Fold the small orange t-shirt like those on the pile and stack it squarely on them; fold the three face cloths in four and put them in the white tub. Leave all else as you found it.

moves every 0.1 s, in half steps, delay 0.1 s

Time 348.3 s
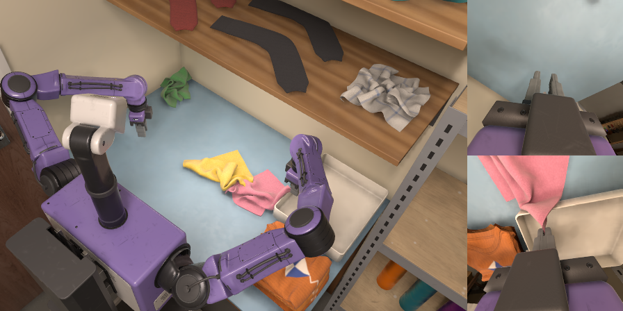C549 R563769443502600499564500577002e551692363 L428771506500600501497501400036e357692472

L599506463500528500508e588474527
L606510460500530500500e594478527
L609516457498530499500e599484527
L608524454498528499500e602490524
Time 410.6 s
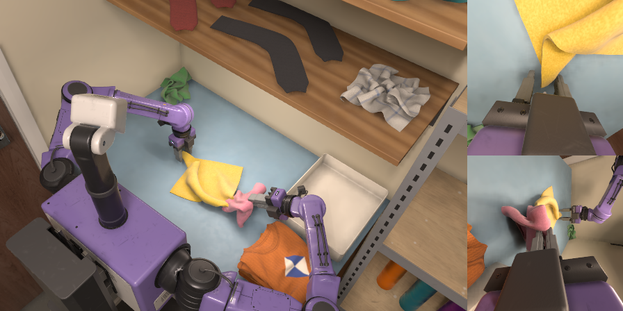C549 R526769435424547545460412524009e560733327 L464795500500600500436500423042e384715489

L498506499
hold
hold
L500506500500500500493
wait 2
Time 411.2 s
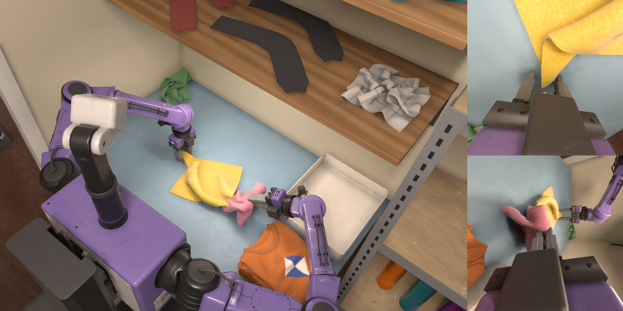C549 R526769434424547545460412524009e560733327 L464795500500600500436500423035e384715489

L499504502
L499504502500500500493
hold
hold
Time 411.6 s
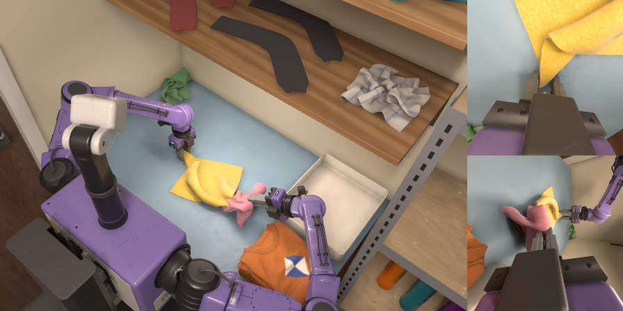C549 R526769434424547545460412524009e560733327 L464795500500600500436500423028e384715489

hold
L500504500500500500490
L500504500500500500490
L500506500500500500503
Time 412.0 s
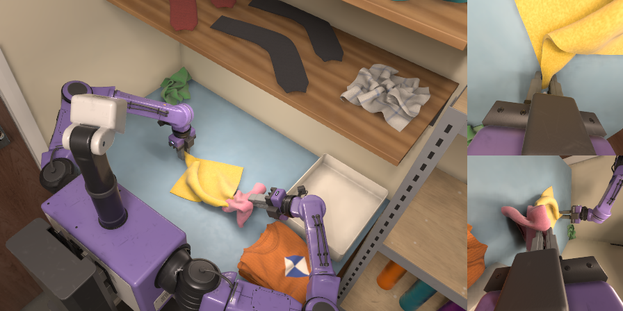C549 R526769435424547545460412524009e560733327 L464795500500600500436500423018e384715489

hold
L500504500500500500492
hold
hold
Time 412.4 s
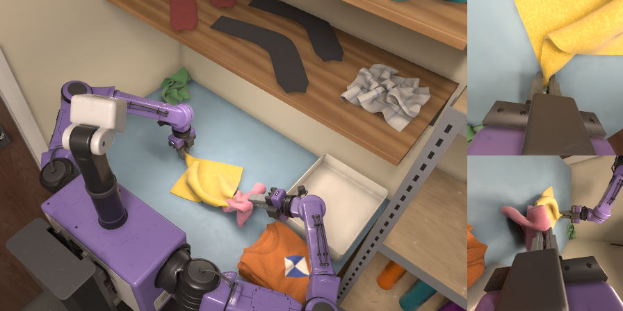C549 R526769434424547545460412524009e560733327 L464795500500600500436500423013e384715489

hold
L500504500500500500494
hold
L500504500500500500503
hold
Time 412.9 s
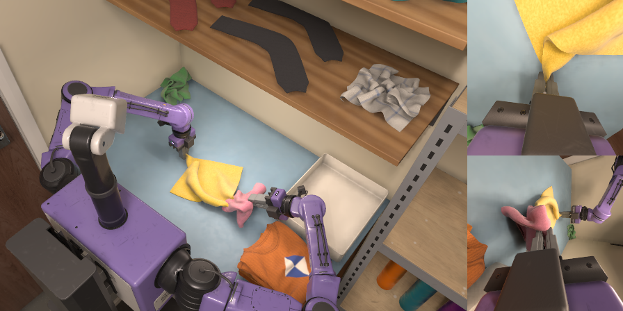C549 R526769435424547545460412524009e560733327 L464795500500600500436500423006e384715489

L500504500500500500495
hold
hold
L499506502
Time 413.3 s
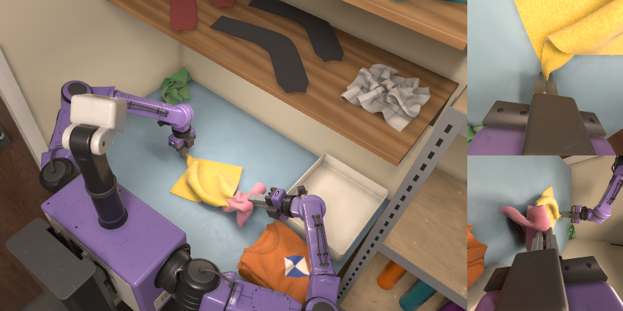C549 R526769434424547545460412524009e560733327 L464795500500600500436500423003e384715489

hold
L499504502
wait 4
R499498502499500497500 L499502502
R500494500496502494500 L499498502502500501500
R502488501491504489500 L497492503503500503500
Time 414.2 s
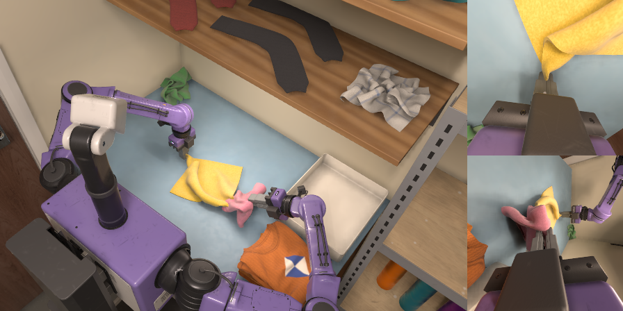C549 R526769435425548545459412525009e560733327 L464795500500600500436500423003e384715489

R503482499487506483500 L494484504
R503476497485508476500 L494476506504500506500
R501472496482508471500 L492472506504500506500
R503472497481510468500 L492472506506500506500
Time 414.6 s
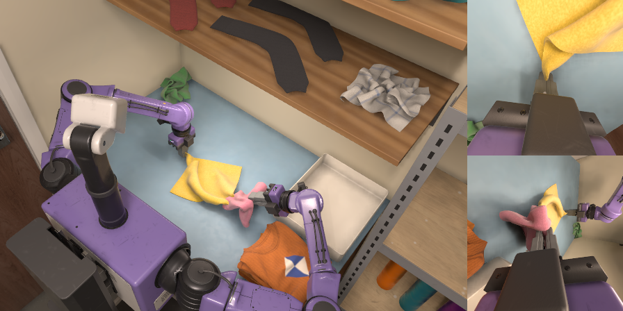C549 R526765434432559543451419533009e560730327 L463792500498600502436500423003e384713489

R503474497479510468500 L492472506506500506500
R503476497477510467500e504480518 L491474508506500506500
R504478495477510469500e505484523 L491476508506500508500
R504480495477510469500 L491476508506500508500
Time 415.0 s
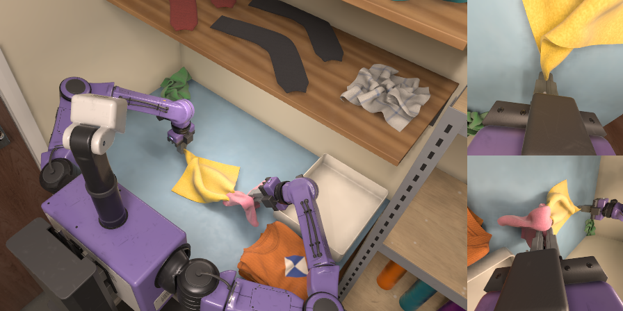C549 R526762434446575539440433544009e561727329 L462788502494600505436501423003e384710489

R504482495477510469500 L491478508508500509500
R504482495475510468500 L494478506508500509500
R502484494474510470500 L492480506509500509500
R500484494474510470500 L492480506507500511500
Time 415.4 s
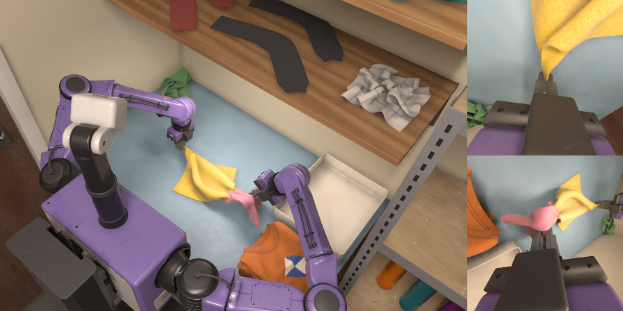C549 R527759433461587531433450555009e561723334 L460784503489599509436500423003e386707488

R500486494474510470500 L492482506507500511500e509488497
R500488494474508470500 L492482506508500509500e507492498
R500488494474508470500 L491484508508502509500
R500490494475508473500 L494484506508502509500
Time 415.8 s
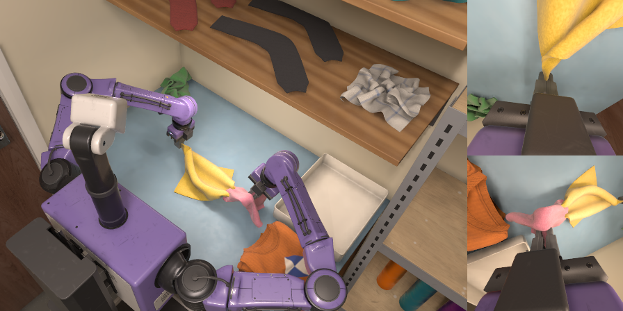C549 R527757432476595520430469564009e562718341 L459781503484598513436500423003e387705488

R500492494479508474500 L494486506508500509500
R502496494484506480500 L496490505506500506500
R501496496488504485500 L497494503
R501498498
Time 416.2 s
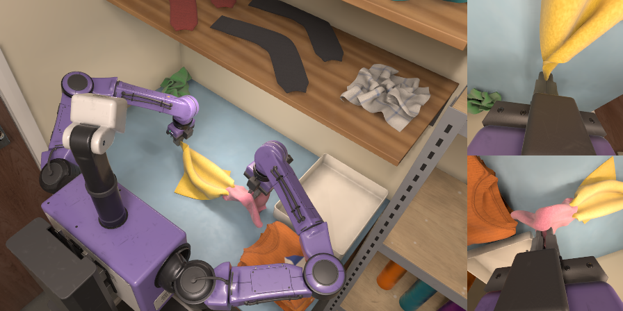C549 R527756431489599511429484569009e561714347 L458780504481597516436500423003e388704487

hold
hold
hold
hold
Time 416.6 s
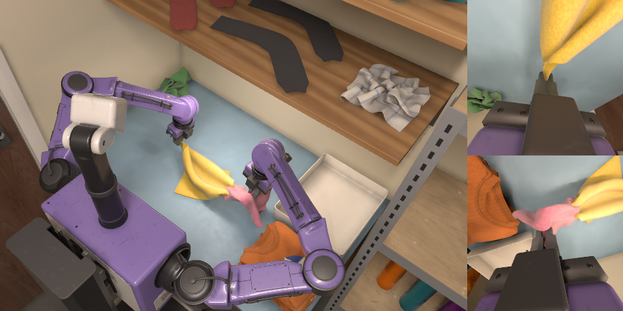C549 R527756431490599509430487570009e561713348 L458780504481597517436500423003e388704487

hold
hold
hold
hold
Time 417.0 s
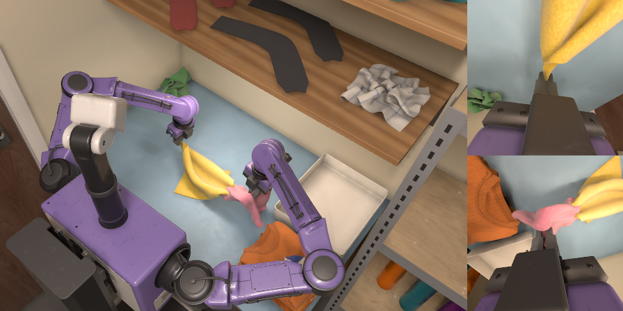C549 R527756431490599509430487570009e561713348 L458780504481597517436500423003e388704487

hold
hold
hold
hold
hold
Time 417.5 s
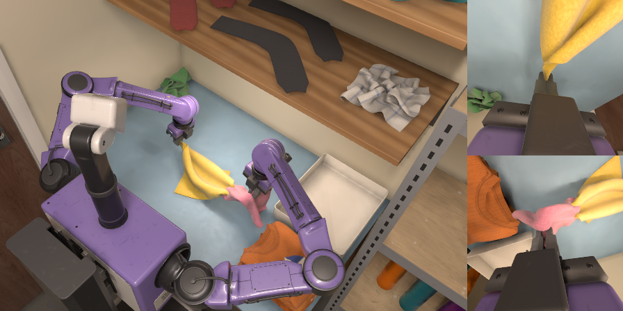C549 R527756431490599509430486570009e561713348 L458780504481597517436500423003e388704487

R498500506 L496498505501500503500
R495500515 L492498512503500503500
R490500530 L483500526504500506500
R483502545 L475500538506500508500
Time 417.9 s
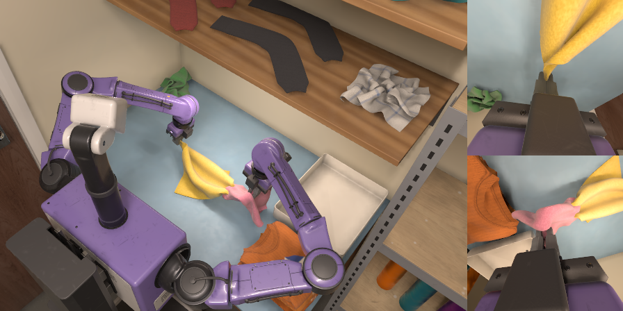C549 R527756433490599509430487570009e561713350 L457779506479596518436500423003e388704487

R477504556e493502559 L465500547509500511500
R473506561 L462500551511500512500
R472508558 L460500550512500515500
R470510551 L459500547512500515500e489506501
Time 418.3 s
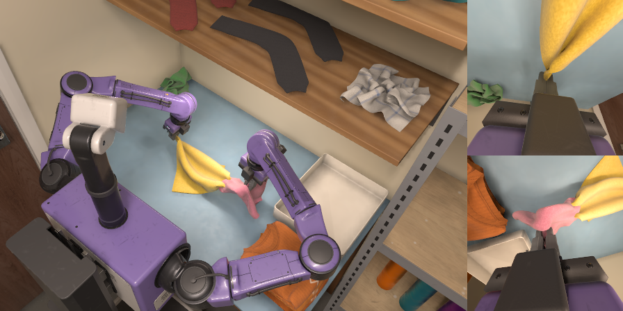C549 R523757442490599509429487570009e559712360 L452780513473594522436500423003e387704487

R469514542501502498500 L461500542512500515500
R468522532496504494500 L461500535511500512500
R467534523491506489500 L463502528509500509500
R468548515488508485500 L465504524508500509500
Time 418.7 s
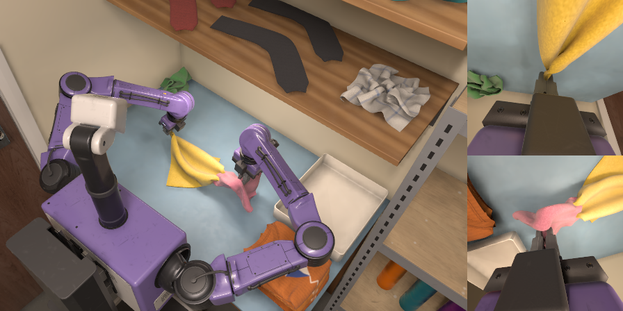C549 R518760447493599507430490571009e557712368 L445780519467590527436500423003e386704487

R466556508488506485500 L465506518508500509500
R463558502489506488500 L463508515506500508500
R460554499 L462510513506500508500
R458552494495502496500e490518528 L459510509506500506500
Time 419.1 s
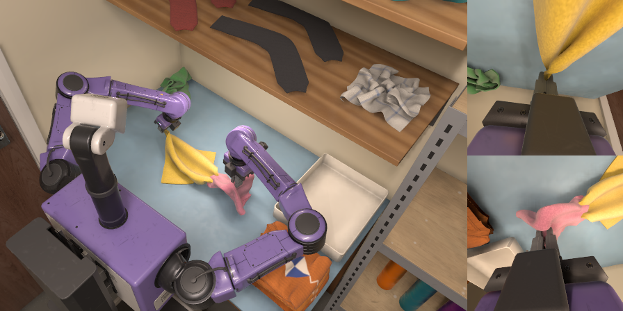C549 R512769449500600501432499574008e554712375 L440781522463588530436500423003e383704487

R456548492e496524520 L458510505506500506500
R454548487 L457508502506500506500
R454548485 L460508499506502508500
R457550483 L463508498506500508500
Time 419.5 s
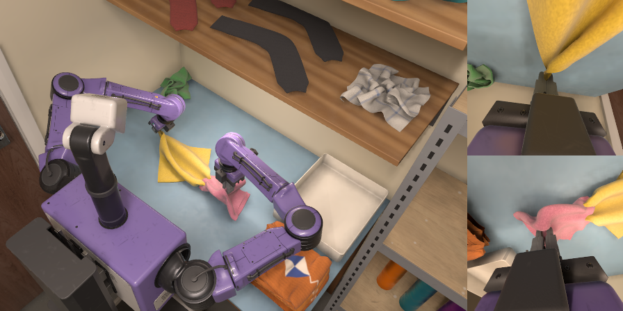C549 R505777447500600500433500574008e553715378 L433782523460585533436500423003e379705487

R460550480 L469508498506500508500e484506499
R465552480 L473508497506500506500e485508499
R468550481 L478508497504500506500
R474544483 L482506496
